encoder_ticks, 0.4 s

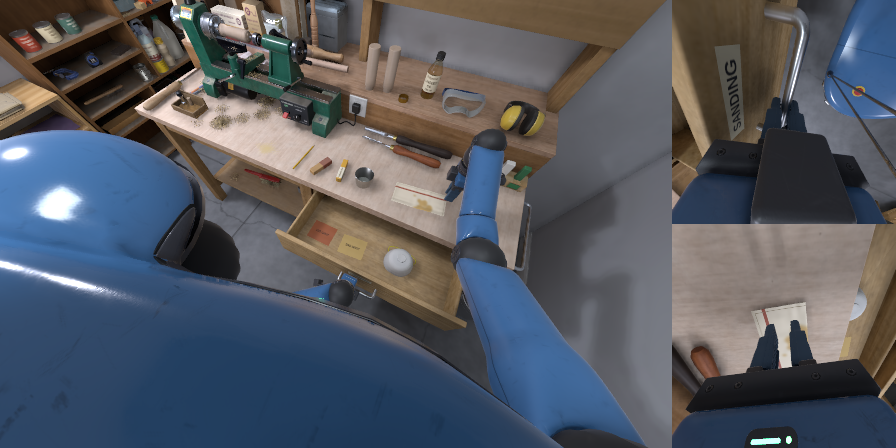R joints -10 48 57 0 -105 -87, 682 -114 264, 0 0 -100, -99 -11 0, 20. L joints -49 -27 115 -17 -75 -39, 282 79 62, 36 1 -93, -93 0 -36, 12. Torso joints 630. Base. Camera 88 30 902, 43 22 -88, 46 -89 0
1939,2594,2692,2049,856,1060,20,1493,1744,3355,1858,1191,1610,12,630,0,0,2048

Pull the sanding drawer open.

1939,2594,2692,2049,856,1060,20,1494,1744,3355,1859,1192,1609,34,630,0,0,2048
